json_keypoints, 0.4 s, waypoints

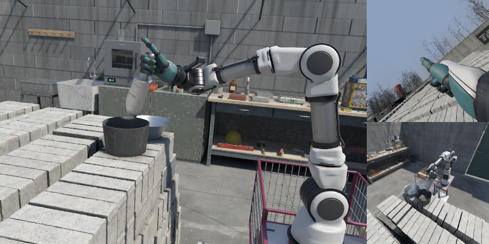R 367 -681 1416, 98 -21 -3, -18 -88 43, 0, tips 70 93 80, 22 41 62, 6 39 53, -12 41 47. Camera 1179 -399 1481, -95 -17 -26, -20 98 7
{"arm": {"points": [249.8, -655.0, 1419.7, 368.8, -671.8, 1412.0, 365.2, -689.5, 1420.6], "thumb": [69.5, 92.7, 79.5], "index": [22.1, 41.3, 62.4], "middle": [5.6, 39.4, 53.4], "ring": [-12.0, 40.8, 46.9]}}

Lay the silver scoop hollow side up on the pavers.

{"arm": {"points": [254.4, -647.0, 1401.5, 371.5, -667.0, 1381.6, 369.5, -681.6, 1395.1], "thumb": [64.0, 95.9, 79.3], "index": [22.2, 42.9, 59.5], "middle": [5.4, 42.6, 53.8], "ring": [-12.4, 43.0, 46.8]}}
